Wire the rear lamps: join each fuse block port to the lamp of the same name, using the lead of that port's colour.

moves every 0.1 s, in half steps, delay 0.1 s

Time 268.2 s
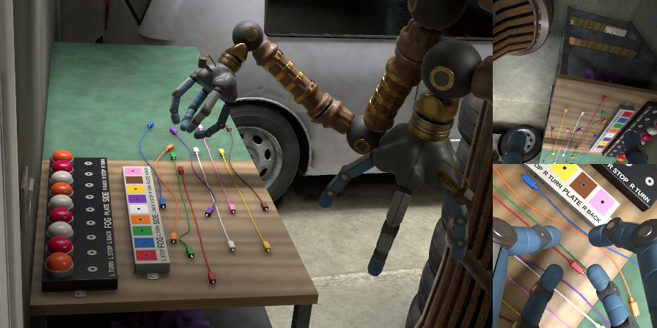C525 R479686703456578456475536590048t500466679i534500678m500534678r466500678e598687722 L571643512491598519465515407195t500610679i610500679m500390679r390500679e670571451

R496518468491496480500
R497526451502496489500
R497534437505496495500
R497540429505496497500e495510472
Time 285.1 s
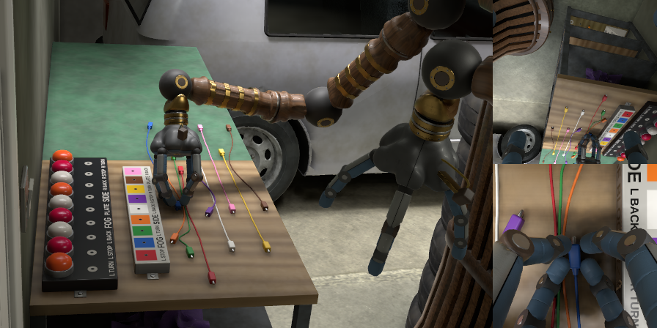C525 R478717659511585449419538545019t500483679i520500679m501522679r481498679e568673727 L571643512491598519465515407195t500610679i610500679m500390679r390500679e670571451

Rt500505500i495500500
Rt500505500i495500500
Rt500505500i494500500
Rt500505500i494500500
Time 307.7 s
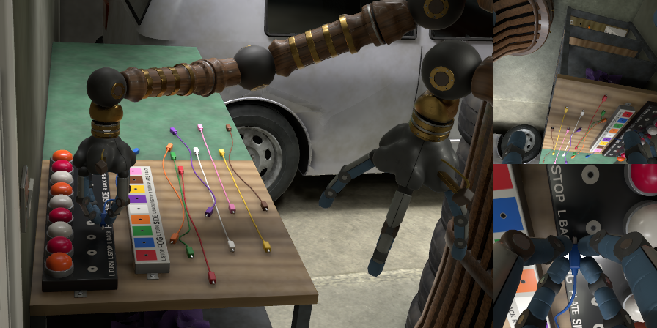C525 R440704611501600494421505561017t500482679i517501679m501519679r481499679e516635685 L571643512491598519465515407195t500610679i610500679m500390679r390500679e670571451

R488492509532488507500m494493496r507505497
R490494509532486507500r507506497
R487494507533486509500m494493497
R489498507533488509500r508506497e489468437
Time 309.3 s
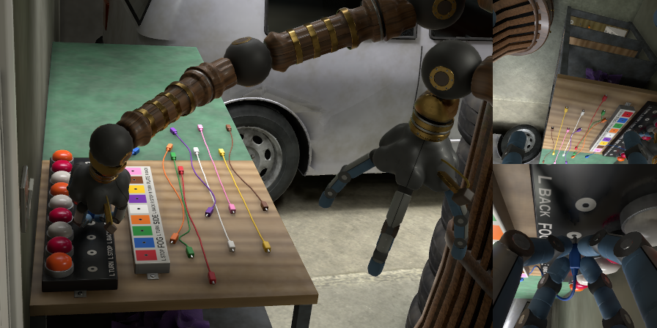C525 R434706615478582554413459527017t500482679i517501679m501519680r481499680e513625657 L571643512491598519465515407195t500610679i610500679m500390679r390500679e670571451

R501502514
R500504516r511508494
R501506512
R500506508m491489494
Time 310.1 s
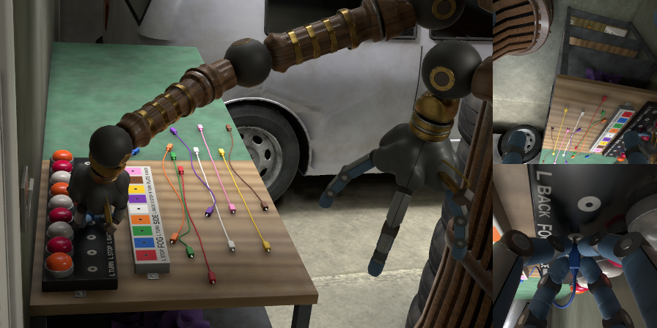C525 R433708618479582553413459527017t500482679i517501679m501519679r481499679e513627659 L571643511491598519465515407195t500610679i610500679m500390679r390500679e670571451

R504502499493500498500m491488493
R503502497488500495500r513509493
R504502493482500492500
R507502494477500491500m491486493e496500528
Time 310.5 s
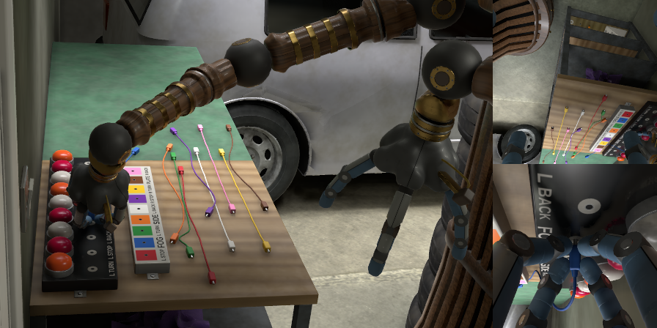C525 R434709617481585548412463530018t500482679i517501679m500520679r481500679e513627663 L571643512491598519465515407195t500610679i610500679m500390679r390500679e670571451

R504498499475500490500r514508492e496498534
R501492504471500489500
R500494508470500487500m491485493
R500494508470500487500r514508492
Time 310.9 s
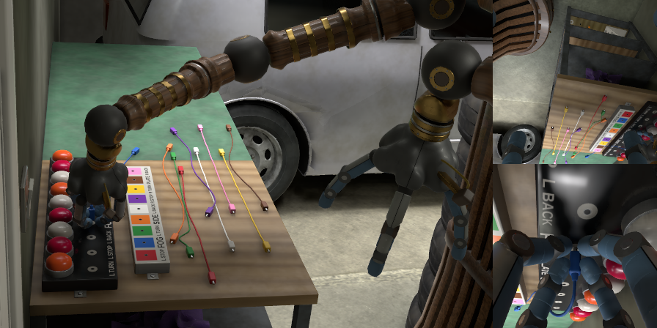C525 R434709615488594531410477536018t500482679i517501679m500520679r481500679e512628673 L571643511491598519465515407195t500610679i610500679m500390679r390500679e670571451

R499494506471500489500m491485492r515509492
R499496506471500491500
R501496506475500490500m491485491
R501496506484500492500m491484491
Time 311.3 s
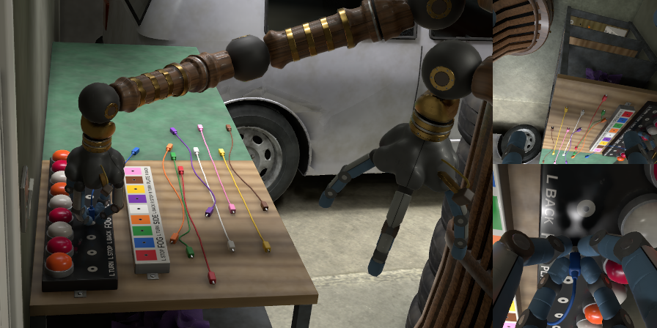C525 R434708616496599510408492539017t500482679i517501679m500519680r481499679e513631681 L571643512491598519465515407195t500610679i610500679m500390679r390500679e670571451

hold
R502500501498500500500
Rm490484491
Rr516510492
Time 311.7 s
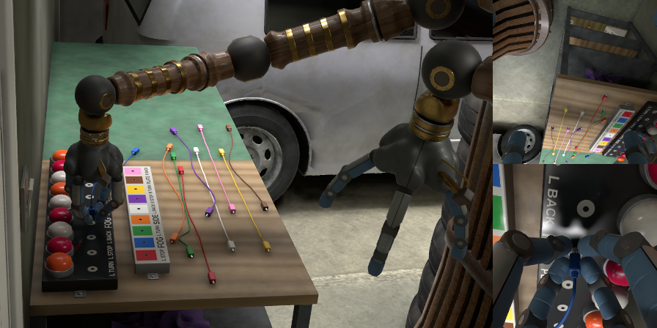C525 R434707616498600505408496539017t500482679i517501679m501519679r481499679e514631682 L571643511491598519465515407195t500610679i610500679m500390679r390500679e670571451

hold
hold
R501500506
R502502508
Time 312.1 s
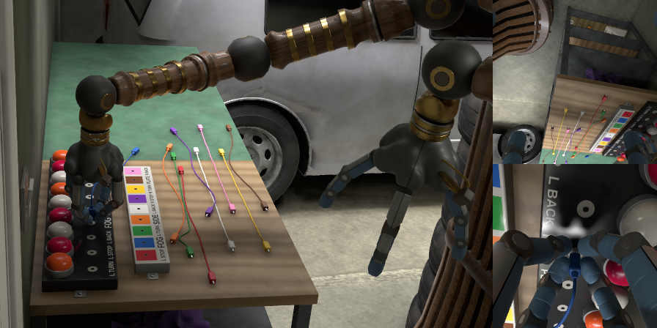C525 R434707616498600505408496539017t500482679i517501679m501519679r482499679e514631682 L571643512491598519465515407195t500610679i610500679m500390679r390500679e670571451

Rm490483490r516511491
R499504506
R499504504m489483490
R500502500
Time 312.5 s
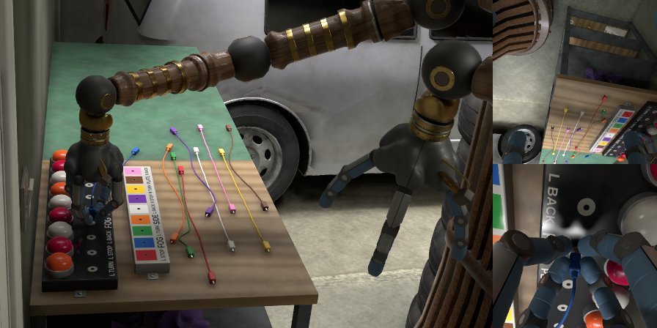C525 R434708617498600505408496539016t500482679i517501679m501518679r482499679e514631682 L571643512491598519465515407195t500610679i610500679m500390679r390500679e670571451

R502502500
R504504501
R504504501r516512490
R502504501
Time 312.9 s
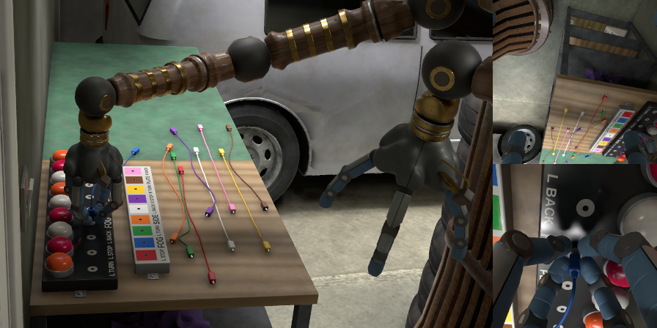C525 R434709616498600505408496539016t500482679i517501679m501518679r482499679e514632682 L571643511491598519465515407195t500610679i610500679m500390679r390500679e670571451

R502504501m488483490
R502504501r516513490
R502504501
R502504501
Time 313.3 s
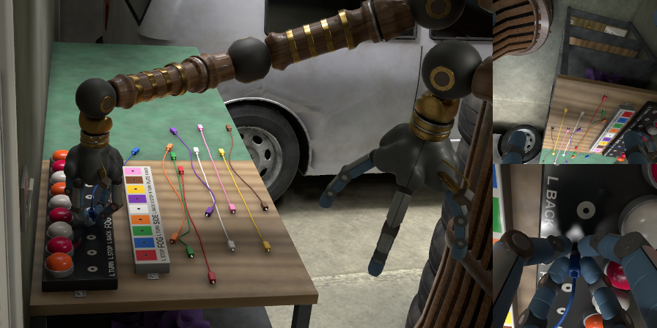C525 R434709616498600505408496539016t500482679i517501679m501518679r482499679e514632682 L571643511491598519465515407195t500610679i610500679m500390679r390500679e670571451

hold
Rm487483490
Rr516513490
hold
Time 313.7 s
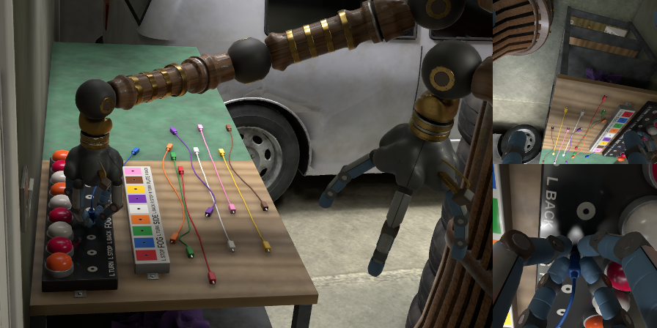C525 R434710616498600505408496539016t500482679i517501679m501518679r481499679e514632681 L571643512491598519465515407195t500610679i610500679m500390679r390500679e670571451

Rm487483491r517514490
hold
R502500501t500494500i506499500m486490491r511514490
R504506499t500488500i512499500m486497491r503514491
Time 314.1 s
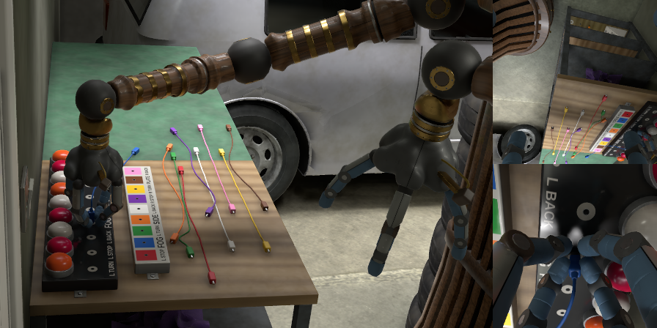C525 R434710616498600505408496539017t500482679i518501679m501519679r481500679e514632681 L571643512491598519465515407195t500610679i610500679m500390679r390500679e670571451

R505508497t500485500i515500500m486503492r497513491
R505502497m488504494r496511493
R504498499m491503496r497509495e494490491
R502496501m492503498r498508498
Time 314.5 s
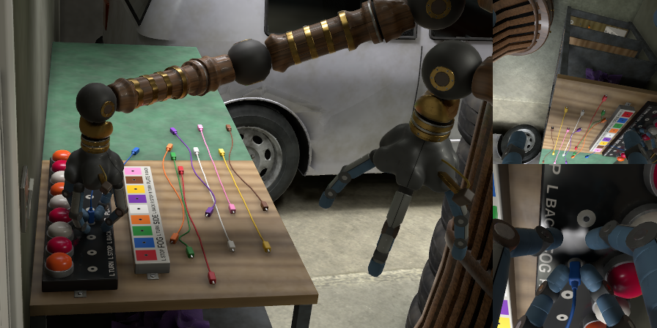C525 R435711614498600505408496539040t500467679i532500678m494527674r472507673e514632681 L571643511491598519465515407195t500610679i610500679m500390679r390500679e670571451

R503492503m493502500r499507500
R504492501m495502501r499504501
R502492500m496501501r499502502
R502490500m498501501r500499502
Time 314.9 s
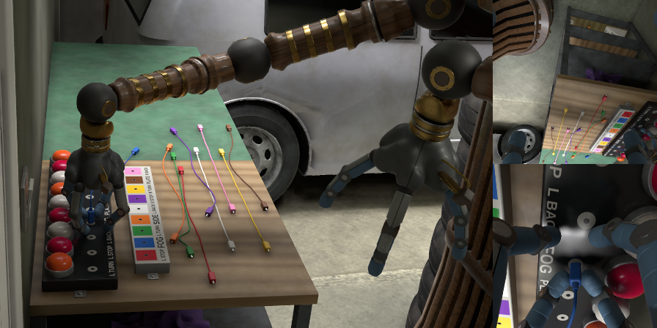C525 R435710614498600505408496539046t500466679i533500678m490532675r468511674e514631681 L571643512491598519465515407195t500610679i610500679m500390679r390500679e670571451

R502490501m500500502r500498502
R502492501m502500502r501497502
Rm504500502r500492502
Rm508500501r499491501
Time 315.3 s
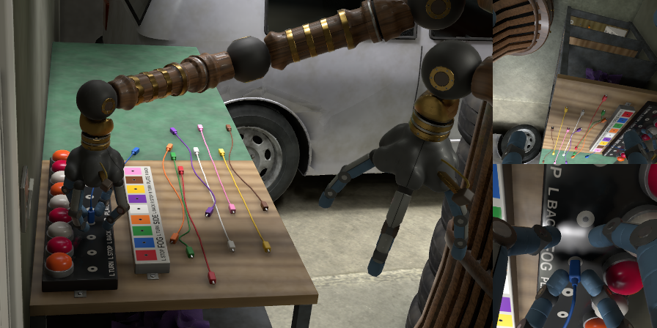C525 R435709614498600505408496539047t500466679i533500678m491533678r467509677e514631681 L571643512491598519465515407195t500610679i610500679m500390679r390500679e670571451

R503500503m508500501r499493501
R503492503498500499500t500504500i496500500m506496500r504497500
R501476506m503496500
R496462517496500499500t500504500i496500500m501496500r504500500
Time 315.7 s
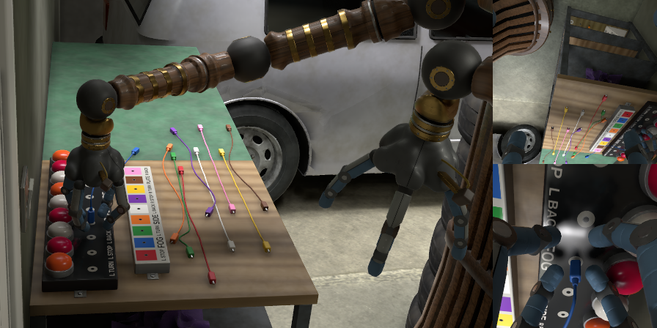C525 R435708614499600504408497539044t500468679i532500679m499532679r468500679e513630682 L571643511491598519465515407195t500610679i610500679m500390679r390500679e670571451

R488454536493500498500t500502499i497500499m500497499r503500499
R487468540t500510496i486500494m500486494r514500494
R492498525496500499500t500502499i498500499m500498499r502500499
R500516508498500499500t500507497i490500495m500490495r510500495
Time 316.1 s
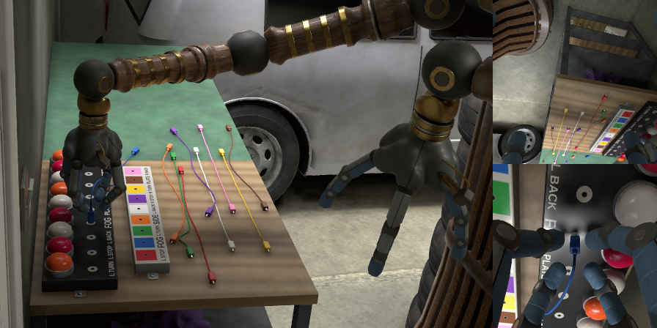C525 R433701620500600501408500539028t500475676i523500676m500523676r477500676e513629687 L571643512491598519465515407195t500610679i610500679m500390679r390500679e670571451

Rt500496503i506500504m500506504r494500504
R502500500t500501500i498500500m500498500r501500500
Rt500506497i491500496m500491496r509500496
Rt500498501i504500502m500504502r496500502
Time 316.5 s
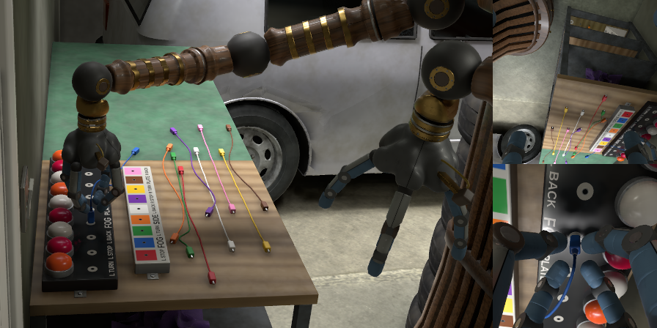C525 R432703620500600500408500539028t500475677i523500677m500523677r477500676e513630686 L571643511491598519465515407195t500610679i610500679m500390679r390500679e670571451

R501498506t500500503i502500504m500502504r498500504
Rt500504504i498500505m500498505r502500505
Rt500510501i491500501m500491501r509500501
Rt500505500i497500499m500497499r504500499
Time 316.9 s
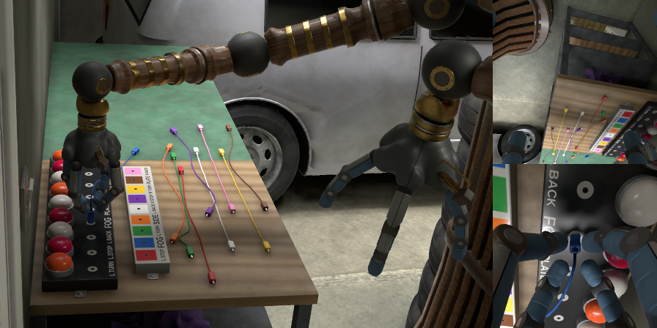C525 R432703620500600500408500539021t500479679i521500680m500521680r479500680e513630686 L571643512491598519465515407195t500610679i610500679m500390679r390500679e670571451

Rt500509495i487500493m500487493r513500493
R501500504t500503500i497500500m500497500r502500500
R501502504t500505498i493500497m500493497r506500497
Rt500513492i482500488m500481488r519500488
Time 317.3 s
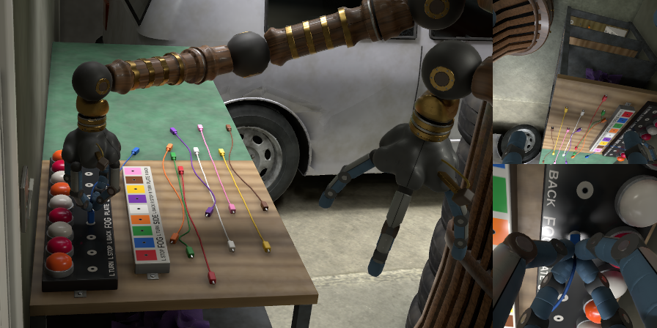C525 R432703620500600500408500539006t500487678i513500678m500513678r487500677e513630686 L571643511491598519465515407195t500610679i610500679m500390679r390500679e670571451

Rt500500501i500500502m500500502r499500502
Rt500502499i496500498m500496498r504500498
R502498501t500512493i483500489m500483489r517500489
Rt500500501i500500501m500500501r500500501
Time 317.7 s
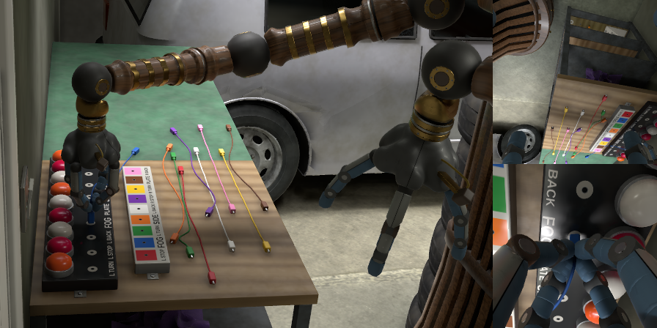C525 R432703620500600500408500539004t500488678i511500677m500511677r488500677e514630686 L571643512491598519465515407195t500610679i610500679m500390679r390500679e670571451

Rt500504498i494500497m500493497r506500497
Rt500510494i484500491m500484490r515500491
R503502503t500514491i480500487m500480487r519500488
R503506503t500511494i484500491m500483490r515500491
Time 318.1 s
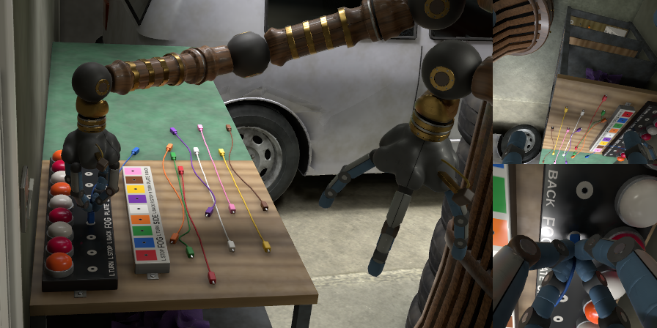C525 R432703620500600500408500539002t500489678i510500677m500511677r489500677e513630686 L571643512491598519465515407195t500610679i610500679m500390679r390500679e670571451

R503506503t500507496i489501494m500488493r511501494
Rt500503499i495501498m500494497r505501498
R500498502t500498501i501501501m500501500r498501501
Rt500502499i496501498m500495497r504501498
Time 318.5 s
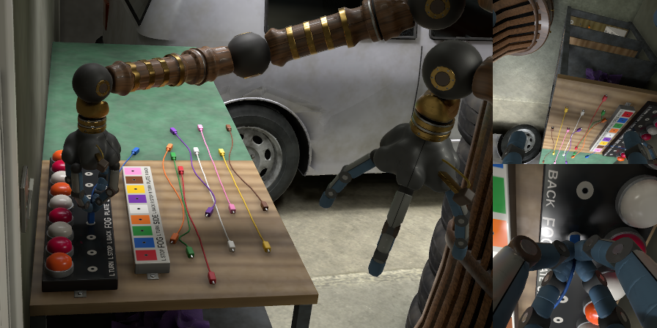C525 R432704620500600500408500539001t500489678i510499677m500511678r489499677e514630686 L571643511491598519465515407195t500610679i610500679m500390679r390500679e670571451

Rt500503498i495500497m500494497
R503500503t500505497i493500496m500492496r507500496
Rt500503498i495501497m500494497r505500497
hold
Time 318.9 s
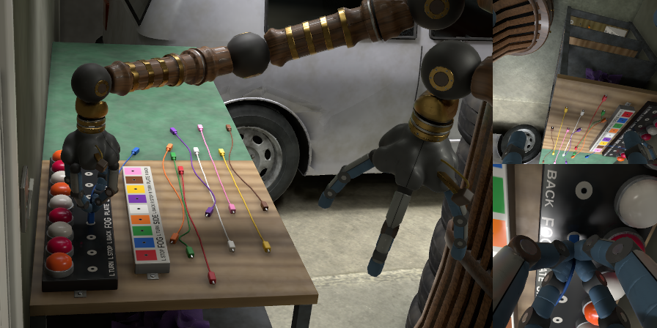C525 R432704620500600500408500539001t500489677i510499677m499510677r489500677e514630686 L571643511491598519465515407195t500610679i610500679m500390679r390500679e670571451

Rt500502499i496501498r504500498
R502500501t500495501i503501500m501503500r497500500
R502502501t500484501i516501501m501515501r485500501
R503500503500500502500t500477503i523501502m500522502r479500502
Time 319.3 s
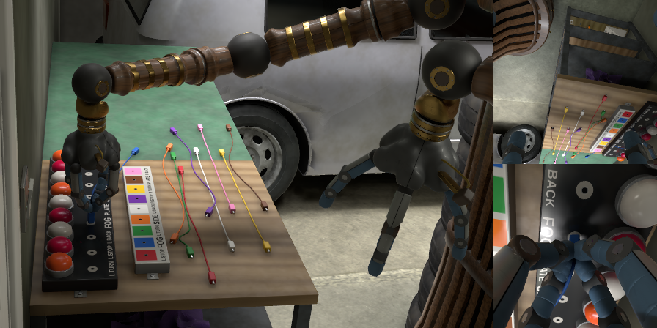C525 R432704620500600500408500539006t500486678i511499677m500512678r487500677e514630686 L571643512491598519465515407195t500610679i610500679m500390679r390500679e670571451

Rt500483501i520501502m500519502r482500502
Ri512500501m500512501
R502496501
hold
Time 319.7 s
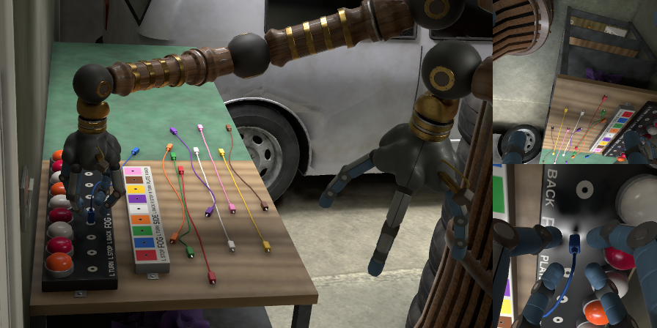C525 R432704620500600500408499539046t500467679i532500679m500532679r468500679e514630686 L571643512491598519465515407195t500610679i610500679m500390679r390500679e670571451

R502496501
R502496501
R501494504
R501494504
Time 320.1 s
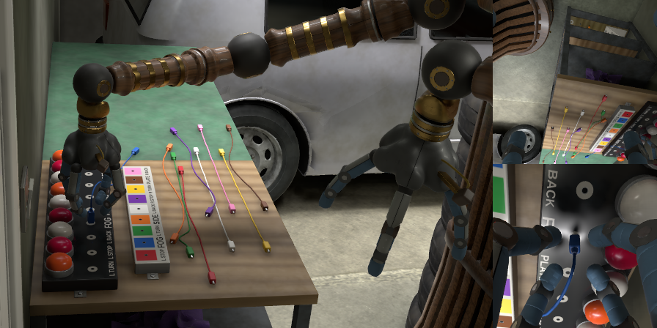C525 R432704620500600500408499539047t500466679i533500679m500534679r467500679e514630686 L571643511491598519465515407195t500610679i610500679m500390679r390500679e670571451

R502492501
R502494501
hold
hold
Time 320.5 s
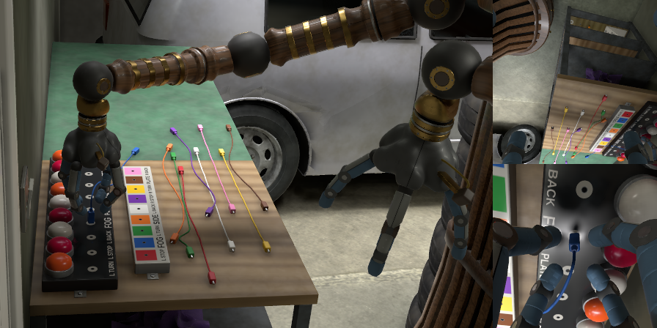C525 R432703620500600500408499539047t500466679i533500679m500534679r467500679e514630687 L571643512491598519465515407195t500610679i610500679m500390679r390500679e670571451

Rt500501500m500499500r501500500
R502500501t500507500i494500500m500494500r507500500
R502500501500500498500t500512500i489500500m500488500r512500500
R502500501t500513500i488500500m500488500r513500500
R502500501t500513500i487500500m500487500r514500500
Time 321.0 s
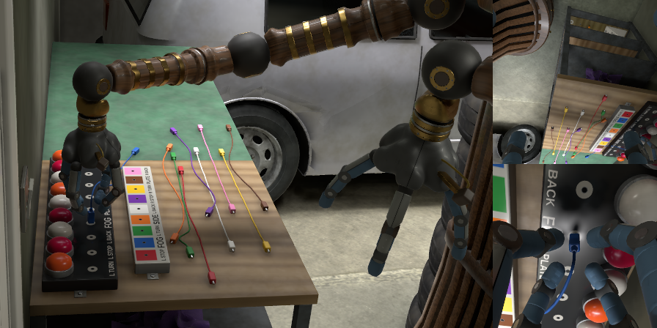C525 R432703620500600500408500539031t500475679i527500679m500526679r474500680e513630686 L571643512491598519465515407195t500610679i610500679m500390679r390500679e670571451

Rt500506499i487500499m500488499r507500499
Rt500506499i494500499m500493499r507500499
R503500503t500502500i497500499r503500499
Rt500506497i493500495m500493495r510500495
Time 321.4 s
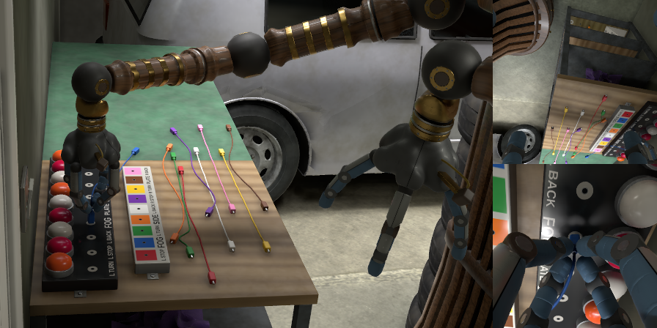C525 R432703620500600500408500539009t500485679i515500679m500515679r485500679e514630686 L571643512491598519465515407195t500610679i610500679m500390679r390500679e670571451

R502500501t500501500i499500500m500498500r502500500
R502500501t500504498i495500497m500494497r506500497
R502504501t500510495i486500492m500485492r515500491
R502506501t500500501i500500502m500500501r500500501
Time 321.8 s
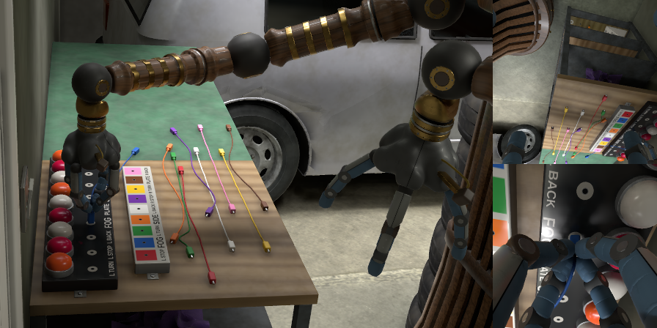C525 R432704620500600500408500539005t500487678i513500677m500512678r488500678e514630686 L571643512491598519465515407195t500610679i610500679m500390679r390500679e670571451

R502508501t500502499i498500499m500496498r505500498
R501510504t500503499i496500498m499495498r506501498
R503510503t500504498i494500497r506501497
R502512501t500505498i493500497m500492496r506501497
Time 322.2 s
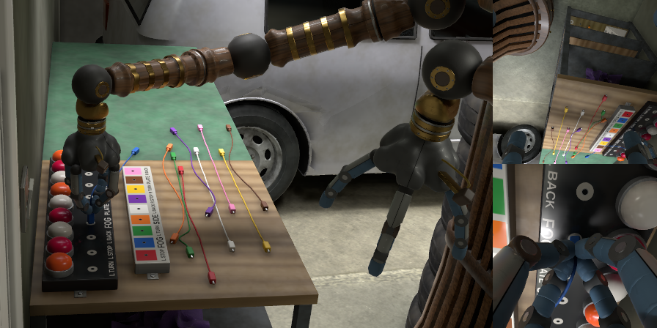C525 R432705620500600500408500539002t500489678i512500677m500511678r491499677e514631685 L571643512491598519465515407195t500610679i610500679m500390679r390500679e670571451

Rt500505497i492500496m500491495r507501496
Rm500490495r508501496
Rt500504498i494500497m500492496r506501497
Rt500503498i495500497m500493496
Rm500494497r505501498
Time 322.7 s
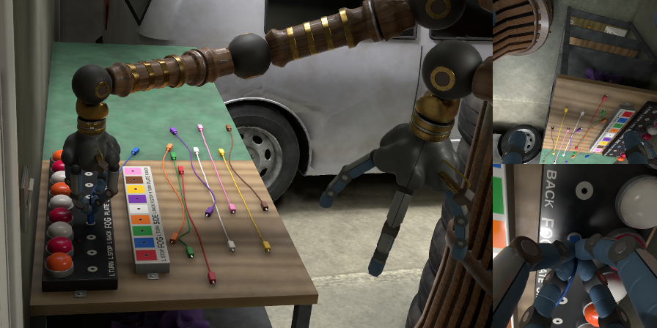C525 R432705620500600500408500539002t500490678i512500677m500511678r491499677e514631685 L571643512491598519465515407195t500610679i610500679m500390679r390500679e670571451

R502508501t500497500i502500499m500501498r498501500
R502502501t500485501i513500501m500513500r485501502
R502498501t500483501i521500502m500521501r476501502
R502496501t500481501i520500502m500520502r475500503
R503492503i512500501r485500501
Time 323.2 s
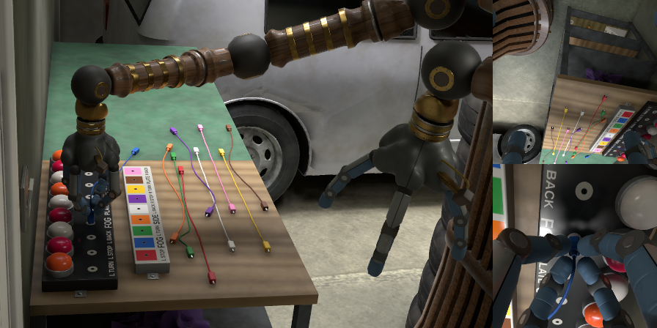C525 R432705620501600500408500539030t500475678i526500678m500525678r476500678e514631685 L570643511491598519465515407195t500610679i610500679m500390679r390500679e670571451

hold
R503492503r499500500
R503492503
hold
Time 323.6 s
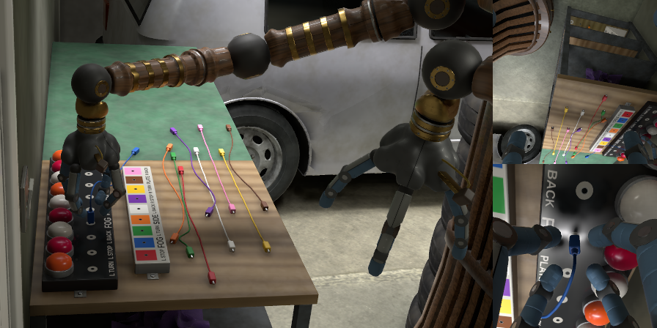C525 R432704620500600500408500539047t500466679i534500679m500533679r466500679e514630686 L571643512491598519465515407195t500610679i610500679m500390679r390500679e670571451

hold
hold
R502486501494500499500
R503472505489502498500
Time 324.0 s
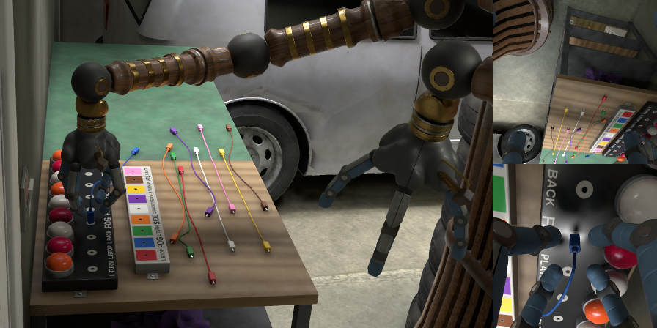C525 R432702620501600498408501539047t500466679i534500679m500533679r466500679e514630687 L571643511491598519465515407195t500610679i610500679m500390679r390500679e670571451

R517458521485504495500e503498540
R537450534482504494500
R559462556482504492500
R578482570482504492500
